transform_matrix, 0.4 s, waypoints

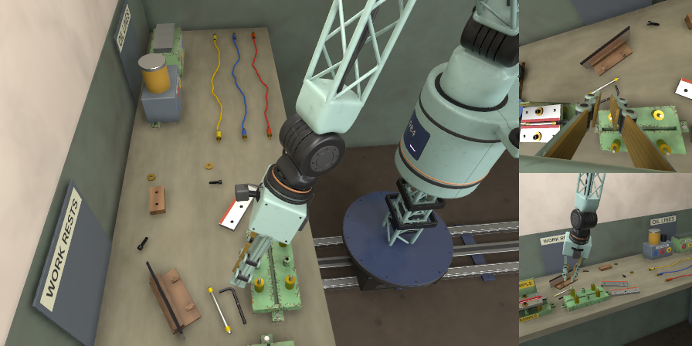R 720 447 118, 39 22 -89, -20 -93 -32, 22. Base. Camera 718 784 849, -7 -64 -77, -100 10 0
matrix: 0.899 -0.203 0.388 0.720 -0.304 -0.927 0.221 0.447 0.315 -0.316 -0.895 0.118; gripper: 0.022
base: 0.000 0.000 0.000

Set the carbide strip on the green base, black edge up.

matrix: 0.804 -0.556 0.214 0.793 -0.591 -0.788 0.174 0.451 0.072 -0.266 -0.961 0.122
